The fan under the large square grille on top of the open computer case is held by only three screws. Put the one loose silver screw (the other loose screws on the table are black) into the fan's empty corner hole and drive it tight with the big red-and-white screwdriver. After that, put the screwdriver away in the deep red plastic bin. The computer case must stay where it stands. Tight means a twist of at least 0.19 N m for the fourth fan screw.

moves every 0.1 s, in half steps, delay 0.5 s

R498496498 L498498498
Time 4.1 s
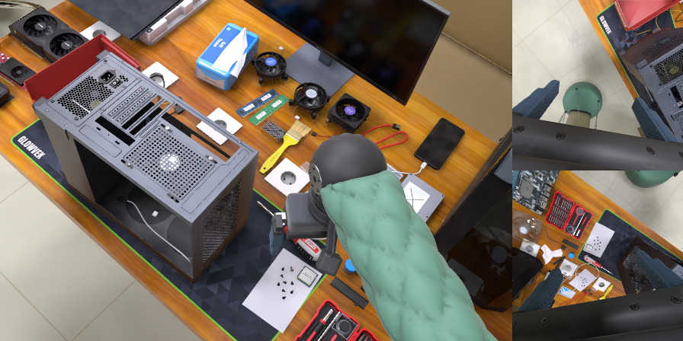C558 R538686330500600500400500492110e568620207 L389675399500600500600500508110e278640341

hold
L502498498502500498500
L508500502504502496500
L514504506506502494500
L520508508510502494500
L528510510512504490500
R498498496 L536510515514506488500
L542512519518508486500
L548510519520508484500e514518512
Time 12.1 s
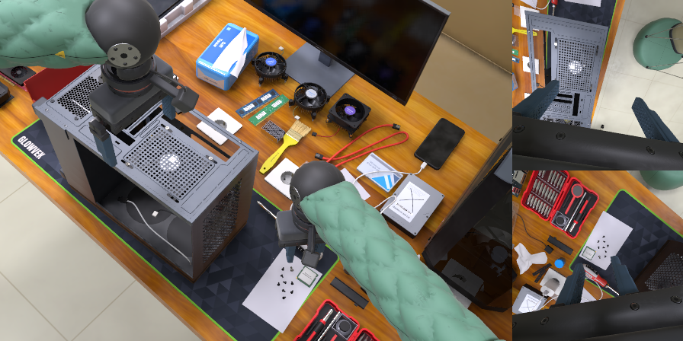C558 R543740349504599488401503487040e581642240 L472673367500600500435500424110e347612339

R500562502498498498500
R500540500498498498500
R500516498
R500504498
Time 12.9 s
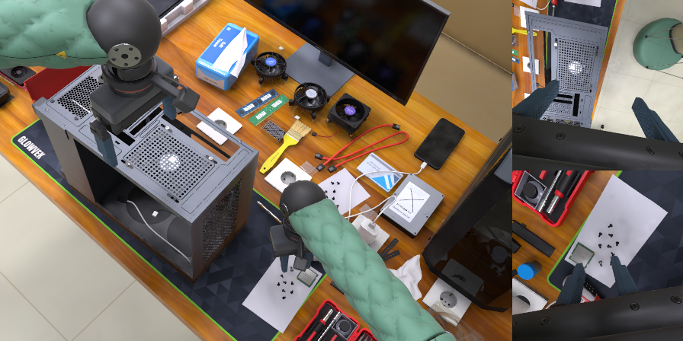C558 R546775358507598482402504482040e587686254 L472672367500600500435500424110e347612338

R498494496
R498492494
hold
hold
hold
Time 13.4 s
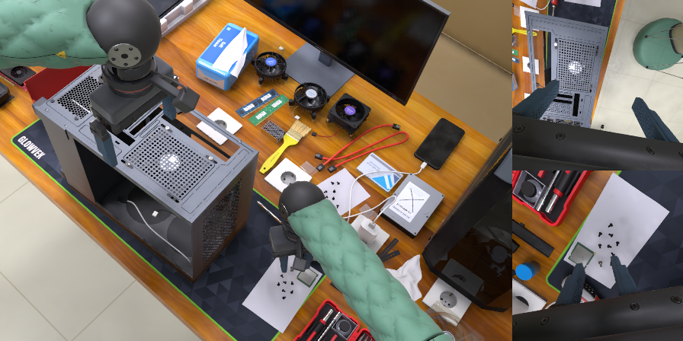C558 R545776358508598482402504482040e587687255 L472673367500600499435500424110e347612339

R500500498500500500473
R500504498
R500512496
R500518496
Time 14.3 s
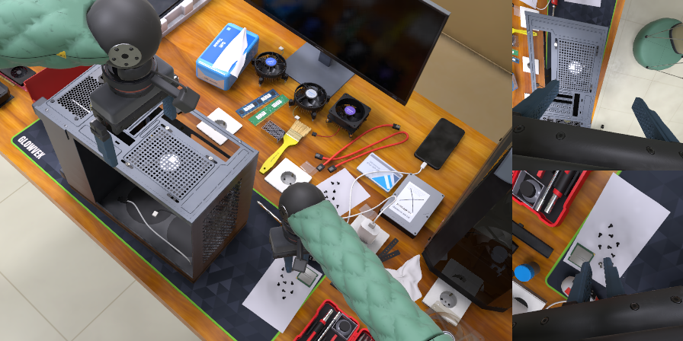C558 R546777358507598482402504482012e587687255 L472673367500600499435500424110e347612339

R498508496
R500504496
R500502498
hold
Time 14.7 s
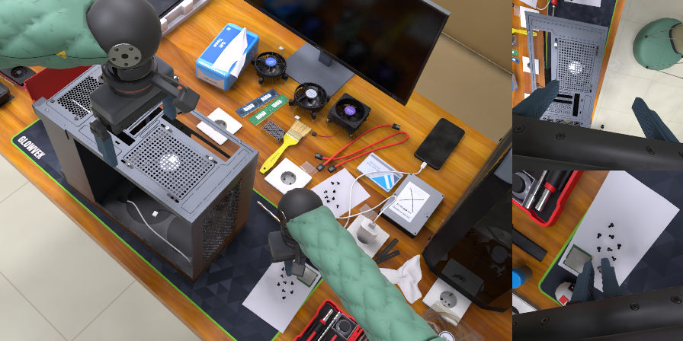C558 R546782358507598482402504482013e587692255 L472673367500600500435500424110e347612339

hold
hold
hold
R500496496
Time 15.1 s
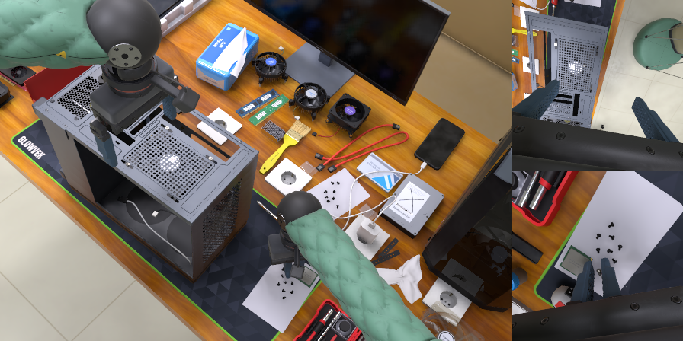C558 R546784358507598482402504482013e587694255 L472673367500600500435500424110e347612339

R500492496
hold
hold
hold
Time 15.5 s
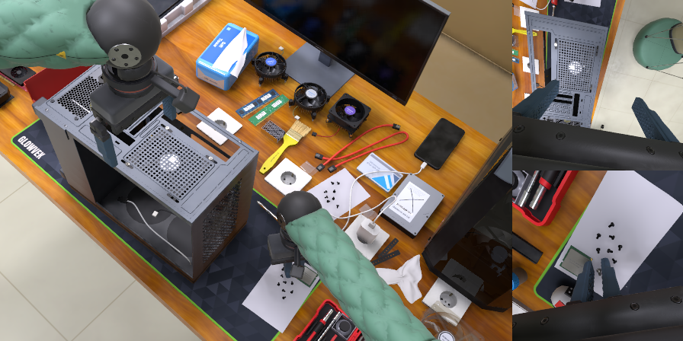C558 R545784358507598482402504482013e587694255 L472673367500600500435500424110e347612339

R498496496500500500496
hold
hold
R500496498500500498497
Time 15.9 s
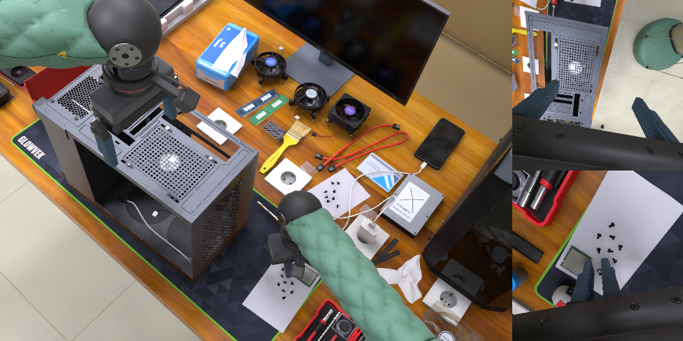C558 R546784358507598482402504482013e587693255 L472673367500600499435500424110e347612339

hold
hold
hold
hold
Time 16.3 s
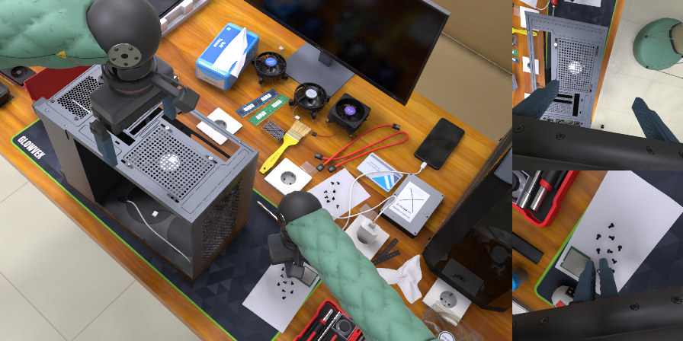C558 R545784357507598482402504482007e587693255 L472672367500600500435500424110e347612339

R494470498506514506500 L496514498
R486444496512530514500 L496534498
R466420493516546518500 L494548496502498500500
R448406489518558520500 L494554496
R434398483516566522500 L496558498500498500500
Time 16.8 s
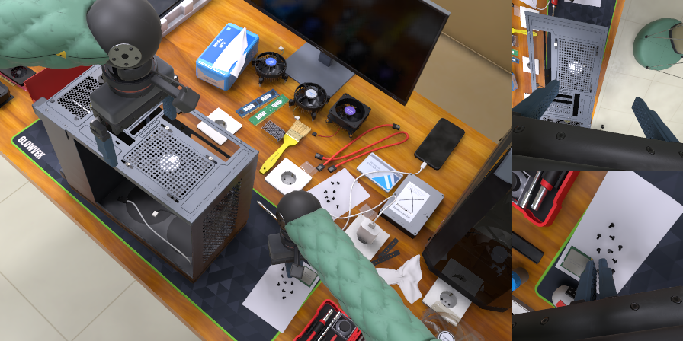C558 R546784357508598482402505482006e587694255 L472673367500600499435500424110e347612339

R430392475514572524500 L496562498
R434384475512576528500 L498558498500498500500
R446372481509574534500 L498550496
R450368489505570542500 L498532496
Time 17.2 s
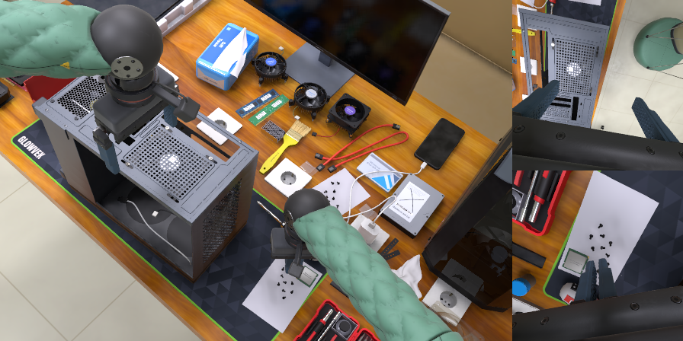C558 R542775357497599487400498501006e587674254 L472679367500600500436500424110e347614340

R448372495503564548500
R444378501499558554500
R438384505495552562500
R434390509491548568500 L498498500
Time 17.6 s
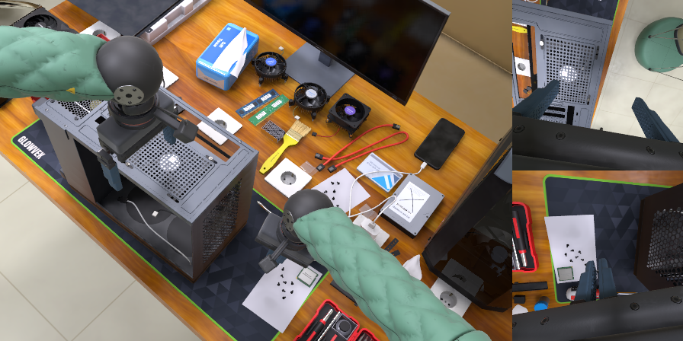C558 R529754353479598503414480547006e582645245 L471692367500600500437500423110e347619343

R432394511489542572500
R442414509489532562500
R456440505491520546500
R464458503491512534500 L496496496
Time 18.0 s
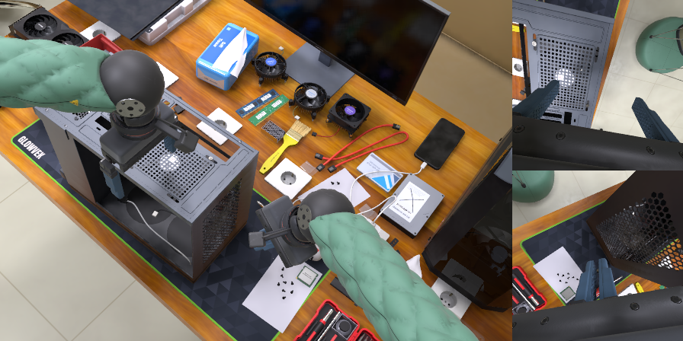C558 R519729352455587521455458578006e578633228 L471696367500600500437500423110e347621344

R466462503494510530500
R468464504494512528500e516554506
R470468504494510526500e520572506
R472478504494506524500e522578512
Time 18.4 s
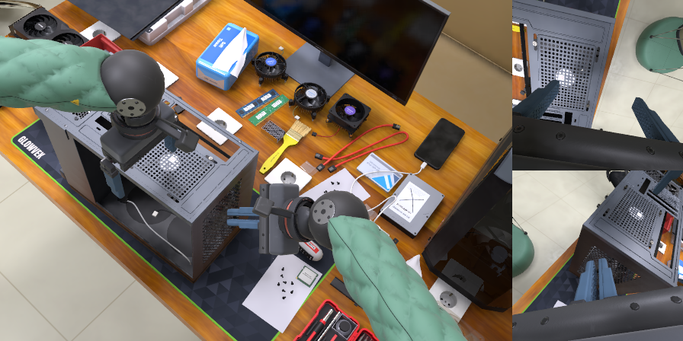C558 R507709354429562533501454589006e580641219 L471696367500600500437500423110e347621344

R476486504494506520500e518570516
R474488506494506518500e516564518
R474488504496504518500e514564518
R472488504496504518500e512564520
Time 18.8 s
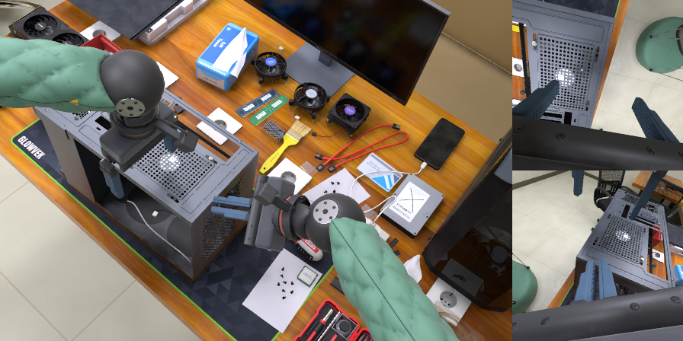C558 R500701356420547537518461590006e582648217 L471696367500600500437500423110e347621344

R474486504496506518500e510566518
R474488504494506518500e510566516
R478492504494504518500e508558518
R480500504494504516500e506554520
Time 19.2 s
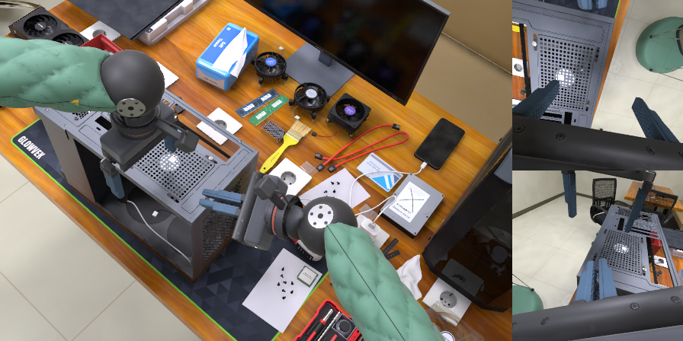C558 R495698357415536539528469591006e585661218 L471696367500600500437500423110e347621344

R484506504496504514500e504550518
R484506502496502512500e504546518
R484508502496502512500e502546518 Le512514504
R484506504494502514500e500548518
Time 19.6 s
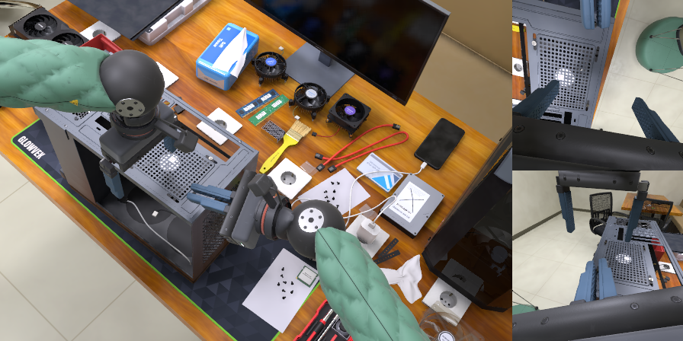C558 R490696358413526541535477591006e587674220 L471696367500600500437500423110e347621344

R484506504494502514500e502546514
R484506502496502512500e500546514
R486508502496504512500e498544514
R486510502494504512500e498544512
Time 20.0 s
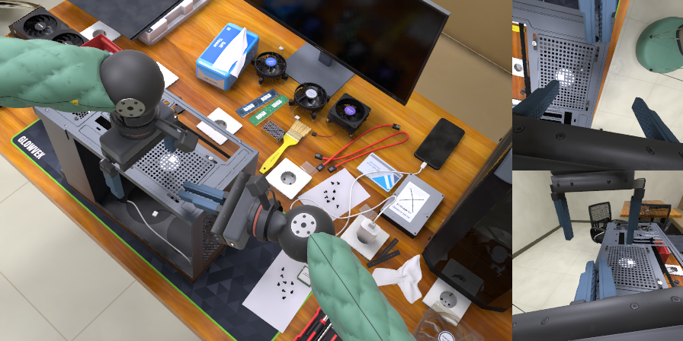C558 R487698359411519542539484591006e588683222 L471696367500600500437500423110e347621344

R488512502494502512500e496546516
R488508502496502512500e496546512
R492506500e498526508
Re498514508
